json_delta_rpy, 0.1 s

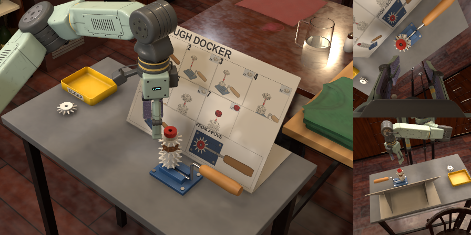R 521 -333 1021, 0 0 -100, -76 -64 0, 60. Camera -169 -798 1723, 66 39 -64, 52 -85 1

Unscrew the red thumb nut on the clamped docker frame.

{"arm": {"position": {"x": 12.8, "y": -2.6, "z": -3.5}, "rotation": {"roll": 0.0, "pitch": -0.1, "yaw": -4.0}, "grip": 0.40}}
